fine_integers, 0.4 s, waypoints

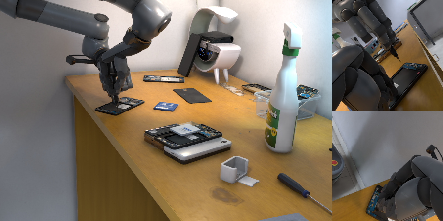R 504 -123 71, 2 0 -100, -40 92 -1, 0, tips 20 40 122, 24 52 124, 6 56 124, -14 43 56. L 548 -54 16, 0 -47 -88, 1 88 -47, 0, tips 24 -44 81, 23 -41 121, 6 -44 75, -13 -40 67. Base. Camera 21 -1060 377, 54 78 -32, 83 -56 4
50426,-12269,7060,-6315,30592,-29,0,2049,4027,12205,2394,5200,12367,560,5598,12424,-1358,4308,5626,54758,-5415,1589,126,30473,-7638,0,2352,-4419,8064,2300,-4117,12073,560,-4371,7504,-1313,-4047,6661,0,0,0

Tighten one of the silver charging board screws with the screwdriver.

50523,-12625,7011,-19702,24352,-11,0,1935,6177,11227,2294,4297,11979,560,3908,11442,-1350,4316,5628,54709,-5262,930,137,30484,-7565,0,2345,-4386,7993,2300,-3517,11773,560,-4357,7559,-1309,-4047,6651,0,0,0
